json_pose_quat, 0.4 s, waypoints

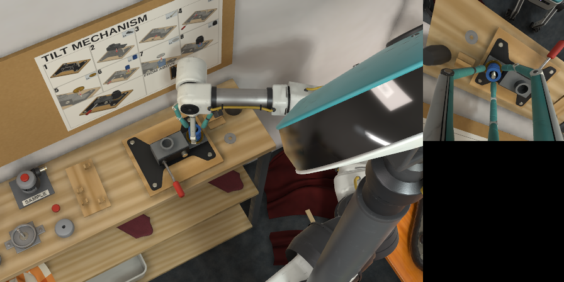R 602 -217 76, 0 0 -100, 17 98 0, 44, tips 0 -29 199, 25 14 199, -24 14 199. Base. Camera -82 255 1610, 36 -28 -89, -62 -79 0
{"arm": {"position": [0.602, -0.217, 0.076], "rotation": [0.001, 0.088, 0.996, 0.000], "gripper": 0.044, "thumb": [0.000, -0.029, 0.199], "index": [0.025, 0.014, 0.199], "middle": [-0.024, 0.014, 0.199]}, "base": [0.000, 0.000, 0.000]}

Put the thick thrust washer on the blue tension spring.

{"arm": {"position": [0.603, -0.217, 0.085], "rotation": [0.002, 0.088, 0.996, -0.001], "gripper": 0.047, "thumb": [0.000, -0.030, 0.199], "index": [0.026, 0.015, 0.199], "middle": [-0.026, 0.015, 0.199]}}
